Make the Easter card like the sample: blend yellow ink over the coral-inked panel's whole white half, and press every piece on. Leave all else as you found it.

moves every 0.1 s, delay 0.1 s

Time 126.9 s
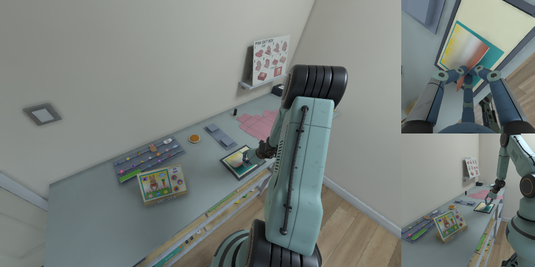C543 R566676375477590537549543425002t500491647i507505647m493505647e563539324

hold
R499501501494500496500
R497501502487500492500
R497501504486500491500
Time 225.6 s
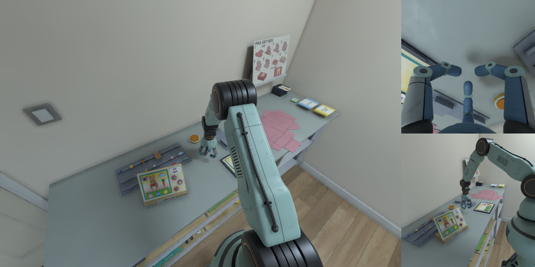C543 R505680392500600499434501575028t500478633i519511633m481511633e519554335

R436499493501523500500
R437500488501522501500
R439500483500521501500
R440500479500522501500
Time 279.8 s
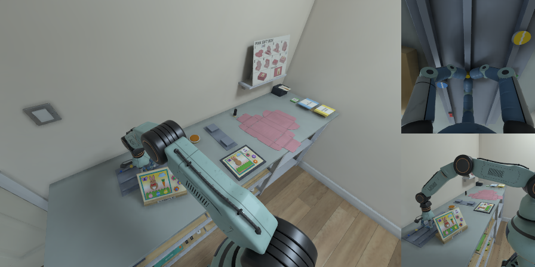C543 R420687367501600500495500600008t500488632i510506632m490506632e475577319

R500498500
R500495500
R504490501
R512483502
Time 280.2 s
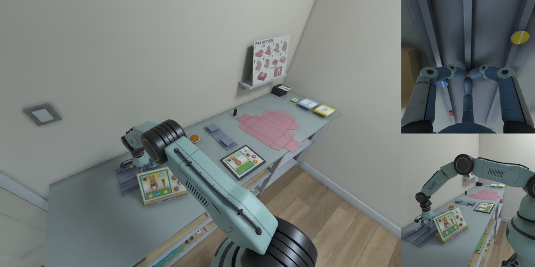C543 R421685367501600500495500600007t500488632i510506632m490506632e475575319

R527482505
R547490508
R559497509
R564500510
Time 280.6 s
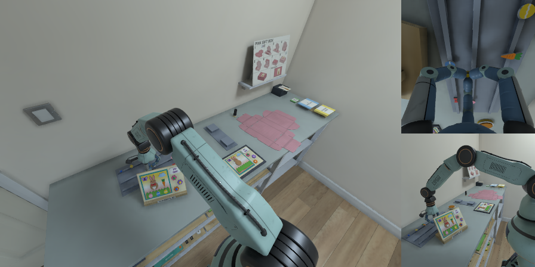C543 R436680370500600500495500600007t500488632i510506632m490506632e485562321

R565500510
R565500510
R564500510
R563500510
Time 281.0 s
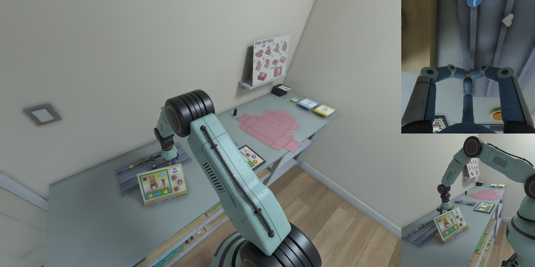C543 R465680374500600500495500600007t500488632i510506632m490506632e499553326

R563499510
R564500510
R564500510
R564500510
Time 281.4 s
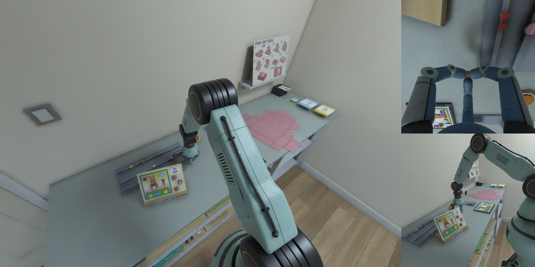C543 R493680379500600500495500600007t500488632i510506632m490506632e513548330

R564500510500500500500
R564500510
R564500510
R564500511
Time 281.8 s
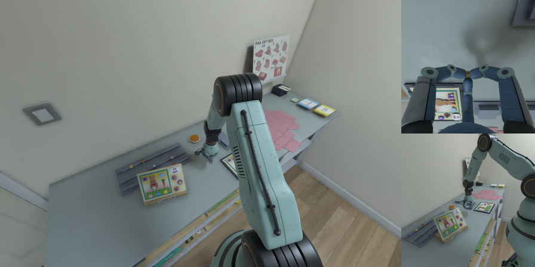C543 R521680383500600500495500600007t500488632i510506632m490506632e529547333

R564500511
R563500510
R564500510
R563500511
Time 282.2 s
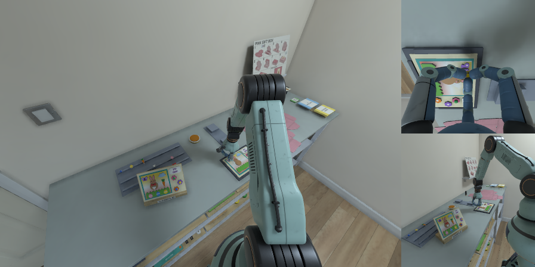C543 R550680388500600500495500600007t500488632i510506632m490506632e545549335

R563500511
R562500510
R553503508
R536508506t500508494i491493493m509496494
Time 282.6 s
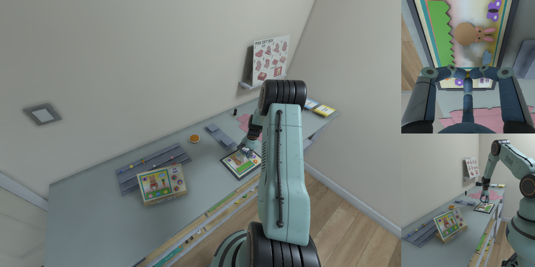C543 R578680392500600500495500600007t500488632i510506632m490506632e560555336

R520508504
hold
R501501500
hold
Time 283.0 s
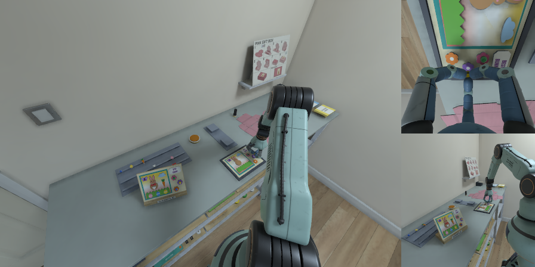C543 R585682394500600500495500600007t500488632i510505633m490506631e563557337

hold
hold
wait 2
R500504500
R499509501
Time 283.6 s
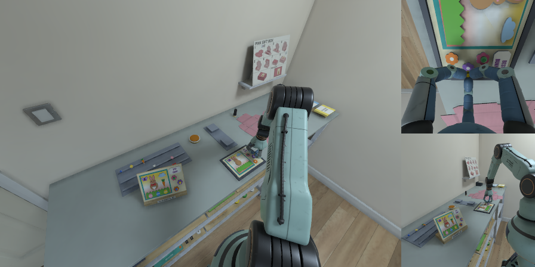C543 R585683394500600500495500600007t500488632i510505633m490506631e563558337

R499511501
R500508501
R500504500
hold
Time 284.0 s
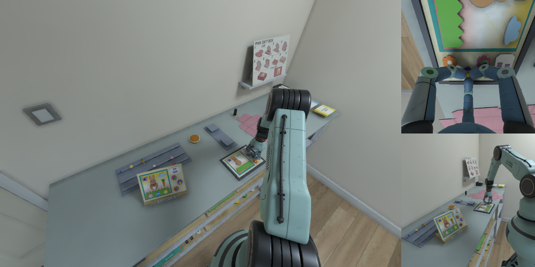C543 R585687394500600500495500600007t500488632i510505633m490506631e563560338

hold
Ri490494492m508494494
Rt500506496i492495494m506496496
Rt500502499i497498498m502499499
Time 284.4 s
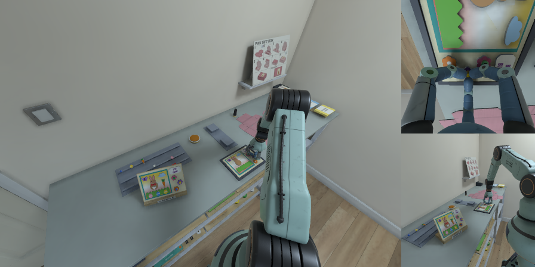C543 R585687394500600500495500600007t500488632i510505633m490506632e563560339

Rt500499500i501500500m499501500
Rt500497500i503502500m497502500
Rt500495500i504502500m496502500
Rt500496500i504503500
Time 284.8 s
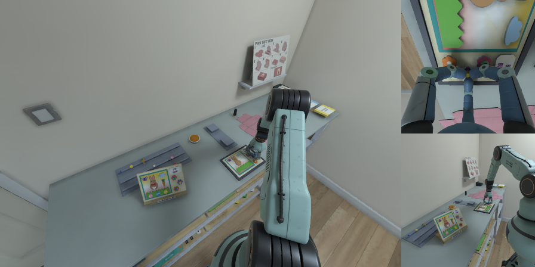C543 R585687394500600500495500600011t500486632i512506633m489507631e563560339

hold
Rm498501501
hold
R500496500m499500501
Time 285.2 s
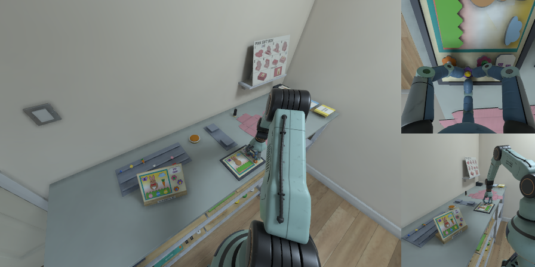C543 R585687394500600500495500600018t500483632i515508633m486509632e563560339

R500493500
hold
hold
hold
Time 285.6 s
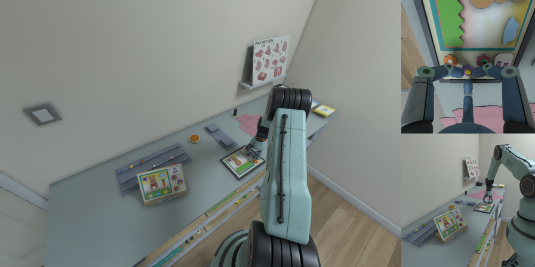C543 R585685394500600500495500600018t500483632i515508633m485508633e563559338

Rt500505501i495497500m504497500
hold
Rm505497500
Rt500505500i495497500m505498500
Rt500505500i495497500m505498500
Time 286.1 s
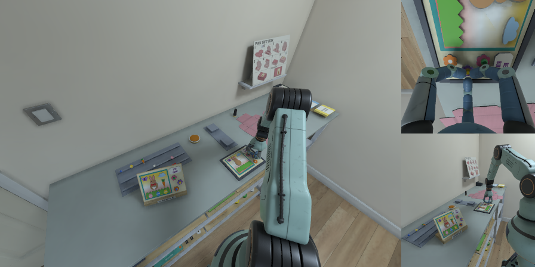C543 R585685394500600500495500600007t500489633i510505633m490505633e563559338

Rt500505500i495497500m505498500
Rt500505500i495497500m505497500
Rt500504497i495497496m505497496
R500501500t500504497i495497496m504497496
R500504500t500504497m505497496
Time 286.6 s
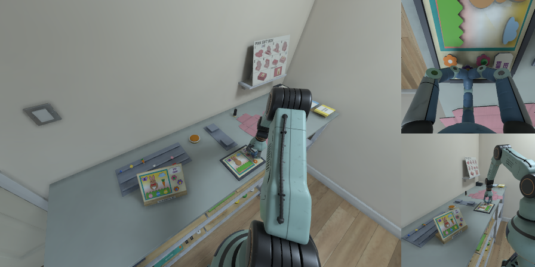C543 R585685394500600500495500600000t500493634i507504634m493504634e563559338

R500506501i495497497
R500505501
R500505500
Rt500508495i489494492m510493492
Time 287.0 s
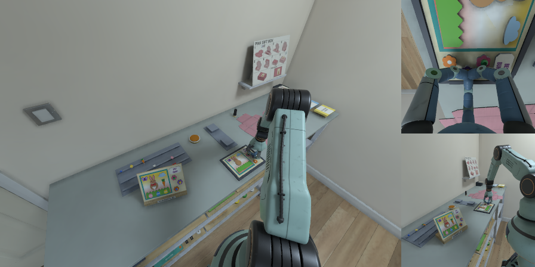C543 R585686394500600500495500600000t500493633i506503633m494504633e564560339

Rt500513491i483491486m516490486
Rt500515489i481489483m518488483
hold
R501501500m517489484
R501496500
R501494500
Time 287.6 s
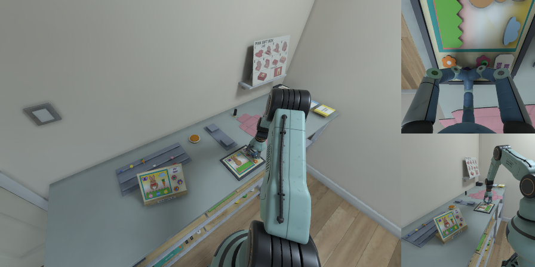C543 R585686394500600500495500600000t500494632i506503633m495504632e563560338

hold
hold
R500499500
hold
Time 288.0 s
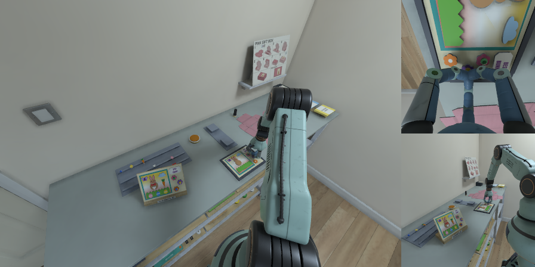C543 R585685394500600500495500600000t500494632i506503633m495504632e563559338

R500499500
R500498500t500512491i483491485m515490486
R500493500t500507495i489494491m510493491
R500487500t500503498i494498496m504496496
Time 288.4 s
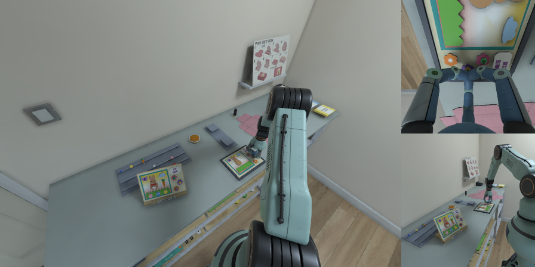C543 R585684394500600500495500600000t500494632i506503633m495504632e563558337

R500483500t500501499i497499498m501497498
R500483499t500501499
R500488500
R500495500i496499497
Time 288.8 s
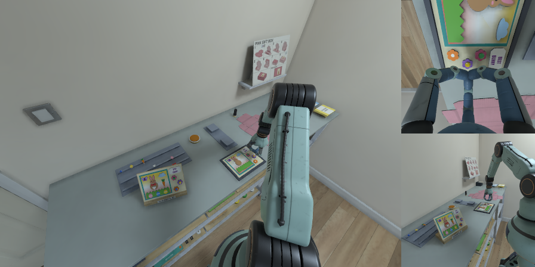C543 R585677394500600500495500600000t500493633i506504633m494504633e562553335

hold
hold
hold
B500504500
B500509500
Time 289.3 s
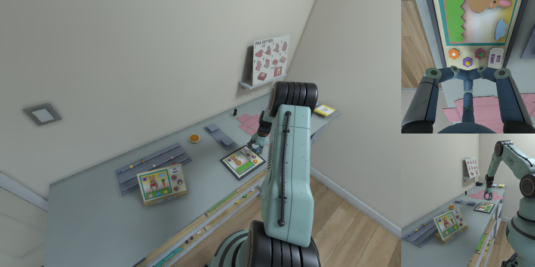C543 R585676394500600500495500600000t500493633i506504633m494504633e562553335

B500515500
B501521499
B501526499
B500530500
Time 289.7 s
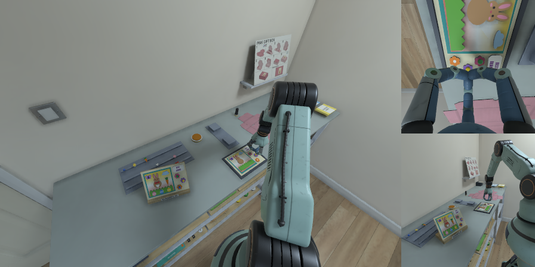C543 R585676394500600500495500600000t500493633i506504633m494504633e561553334

B500532500
Rt500501498 B501534499
B501534499
Rm502497498 B501533499
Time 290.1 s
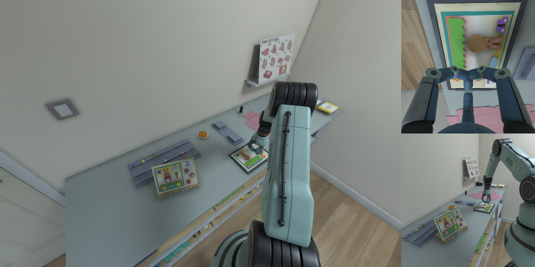C543 R585676394500600500495500600000t500492632i506504633m494504633e561553334

Rt500502499 B500531500
B500527500
B500523499
B501518499
